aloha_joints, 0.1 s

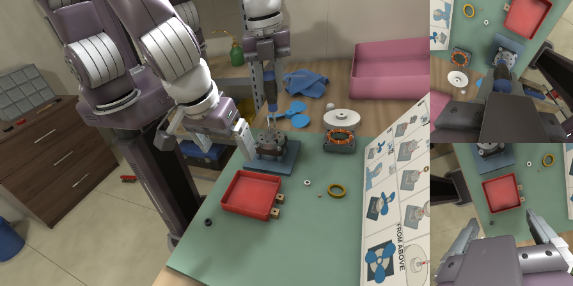R joints 18 8 39 104 26 36 -124, 379 -233 214, 3 26 -97, 99 -11 1, 94. L joints -33 20 31 78 0 51 -44, 422 -47 258, -1 0 -100, -98 -22 1, 30. Torso joints 803. Base. Camera 584 -545 497, -49 66 -57, 87 43 -24
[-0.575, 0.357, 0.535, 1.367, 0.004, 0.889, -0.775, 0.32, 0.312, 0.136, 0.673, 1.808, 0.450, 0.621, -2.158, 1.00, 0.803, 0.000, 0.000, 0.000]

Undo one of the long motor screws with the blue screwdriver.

[-0.570, 0.361, 0.532, 1.364, -0.006, 0.885, -1.298, 0.00, 0.312, 0.136, 0.673, 1.808, 0.450, 0.621, -2.158, 1.00, 0.803, 0.000, 0.000, 0.000]
